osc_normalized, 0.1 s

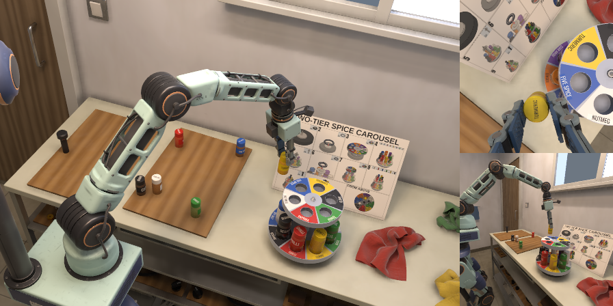R 549 -384 287, 17 -15 -97, -64 -77 0, 33. Base. Camera -556 -506 1302, 70 19 -68, 32 -94 6

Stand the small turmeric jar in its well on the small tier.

[-0.027, -0.143, 0.079, 0.005, 0.001, -0.031, 0.64, 0.000, 0.000, 0.000]
